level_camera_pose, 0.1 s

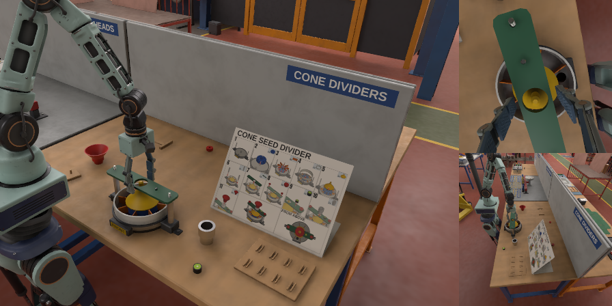R -256 726 1003, 1 100 0, -56 0 -83, 78. Base. Camera 1714, 3 52 86, 100 -5 0
R436682501501600500444500417078 B500500500

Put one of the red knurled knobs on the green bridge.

R436677501501600500444500417078
